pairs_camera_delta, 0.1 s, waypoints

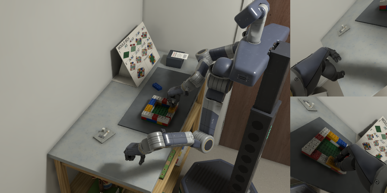R 161 48 1881, -4 79 61, -92 -27 29, 0, tips 14 41 124, 24 50 125, 6 50 125, -10 40 65, -21 39 59. L -46 303 1540, -3 79 61, 83 36 -43, 39, tips 15 -19 124, 24 -73 125, 7 -73 125, -10 -40 66, -21 -39 59. Base. Camera 1269, 3 -79 -62

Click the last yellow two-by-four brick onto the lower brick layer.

R: position x=+2 y=+16 z=+12 rotation rx=+0.2 ry=-0.1 rz=-0.7 thumb thumb_x=+4 thumb_y=+28 thumb_z=-14 index index_x=-4 index_y=-14 index_z=-7 middle middle_x=-2 middle_y=-13 middle_z=-8 ring ring_x=+0 ring_y=+0 ring_z=-4 little little_x=+1 little_y=+0 little_z=-4 | L: position x=+0 y=+0 z=+1 rotation rx=+0.1 ry=+0.5 rz=+0.3 grip=+1 thumb thumb_x=+0 thumb_y=+0 thumb_z=+0 index index_x=+0 index_y=+0 index_z=+0 middle middle_x=+0 middle_y=+0 middle_z=+0 ring ring_x=+0 ring_y=+0 ring_z=+0 little little_x=+0 little_y=+0 little_z=+0 | base forward=+0 left=+1 turn_left=+0.0
